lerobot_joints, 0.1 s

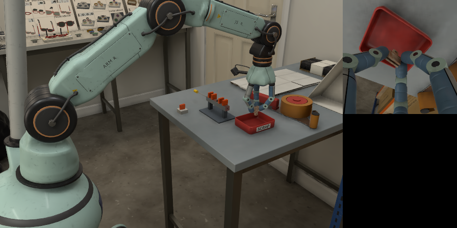R joints 7 39 60 1 70 -5, 608 -75 73, 0 0 -100, 100 -3 0, 15, tips 0 -27 147, 9 5 147, -6 6 145. Torso joints 155. Camera -118 -754 522, 44 78 -44, 86 -51 -4
{"j1.pos": 7.0, "j2.pos": 39.4, "j3.pos": 59.8, "j4.pos": 1.2, "j5.pos": 69.7, "j6.pos": -5.4, "grip.pos": 10, "thumb_x.pos": 0.0, "thumb_y.pos": -26.8, "thumb_z.pos": 147.0, "index_x.pos": 9.0, "index_y.pos": 5.4, "index_z.pos": 147.0, "middle_x.pos": -6.2, "middle_y.pos": 6.4, "middle_z.pos": 144.9, "t1.pos": 154.8}

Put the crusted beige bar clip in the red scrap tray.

{"j1.pos": 6.9, "j2.pos": 40.1, "j3.pos": 60.6, "j4.pos": 1.2, "j5.pos": 68.2, "j6.pos": -5.4, "grip.pos": 9, "thumb_x.pos": 0.0, "thumb_y.pos": -25.8, "thumb_z.pos": 146.0, "index_x.pos": 8.7, "index_y.pos": 5.4, "index_z.pos": 146.9, "middle_x.pos": -11.2, "middle_y.pos": 3.3, "middle_z.pos": 147.9, "t1.pos": 154.7}
